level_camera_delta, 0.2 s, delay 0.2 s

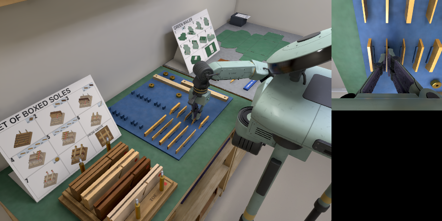R 173 793 921, 0 100 0, -81 0 58, 3. Base. Camera 831, 2 64 77, 100 -3 0

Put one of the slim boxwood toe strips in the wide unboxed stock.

R498484498500500500497
